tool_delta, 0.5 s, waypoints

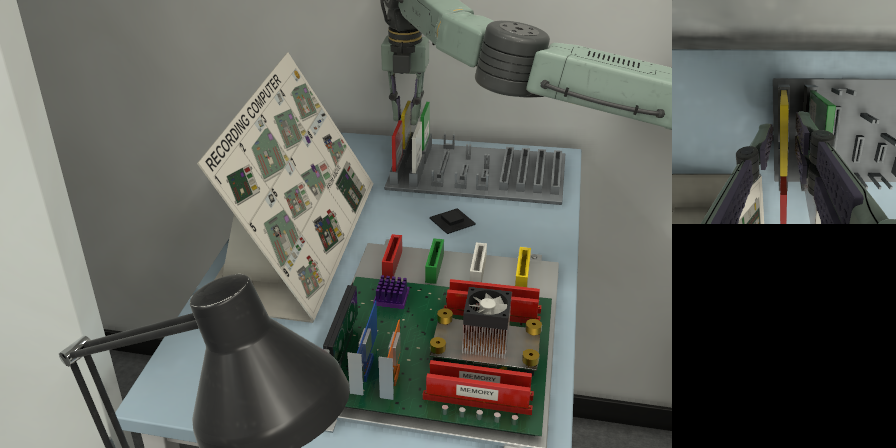R 101 708 1504, 0 100 0, 97 0 -25, 24. Base. Camera 809, -3 54 84, 100 5 0

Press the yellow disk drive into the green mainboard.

R500500500500500500476
